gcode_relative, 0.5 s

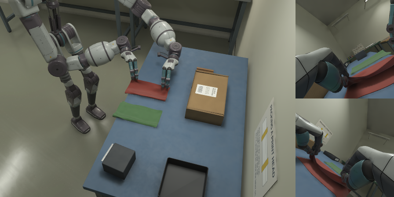R 627 24 901, 56 -42 -72, 56 -45 70, 0, tips 24 62 148, 30 74 156, 6 69 155. L 812 84 896, 30 -62 -72, -33 64 -69, 0, tips 23 -58 149, 30 -74 156, 6 -69 155. Base. Camera 1405 -814 1939, -43 53 -74, 78 62 0

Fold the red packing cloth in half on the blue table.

T1 G91 G1 X-2.6 Y7.9 Z-15.1 A0.6 B1.1 C0.2 S0.0
T2 G91 G1 X-2.3 Y6.6 Z-10.9 A1.3 B0.5 C0.0 S0.0
